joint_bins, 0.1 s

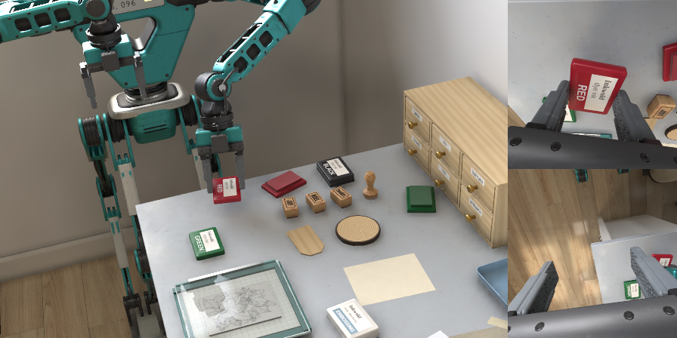R joints 106 31 -86 109 -73 97 -101, 384 -83 237, 0 0 -100, 0 100 0, 94. L joints 99 26 -116 94 77 -56 62, 537 94 57, 34 -7 -94, 20 98 0, 57. Torso joints 121. Camera 1862 -111 957, -82 17 -54, 26 96 -10

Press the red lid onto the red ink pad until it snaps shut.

128 128 128 128 128 128 128 255 130 135 128 131 133 132 109 109 128
